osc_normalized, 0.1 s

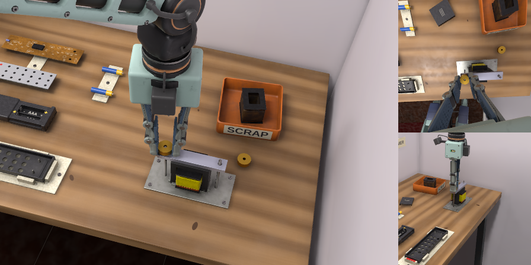R 528 -84 101, -1 0 -100, 38 -93 -1, 22. Camera 118 -292 727, 57 21 -79, 41 -91 6

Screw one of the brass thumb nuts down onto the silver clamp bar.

[0.000, 0.000, 0.000, 0.000, 0.000, 0.000, 0.48]
